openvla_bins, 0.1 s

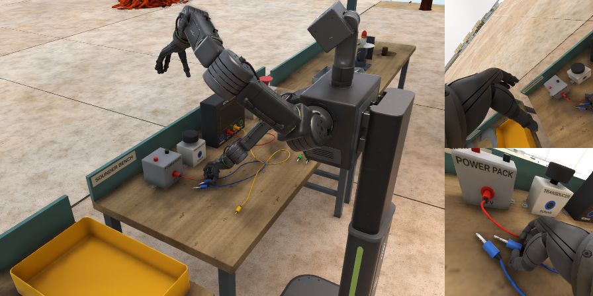R -59 138 1683, -32 91 28, -52 -41 74, 14, tips 14 21 91, 14 58 92, 5 37 62, -9 34 56, -18 33 50. L -150 -246 1296, 3 86 50, 83 25 -49, 81, tips 13 10 103, 18 -89 104, 3 -90 105, -11 -90 102, -24 -88 86. Base. Camera 973, -3 -86 -50

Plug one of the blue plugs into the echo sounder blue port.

128 128 128 128 128 128 43 128 128 128 128 128 128 128 128 128 128 128 128 128 128 128 128 128 128 128 128 128 255 128 128 128 128 128 128 128 128 128 128 128 128 128 128 128 128 128 128
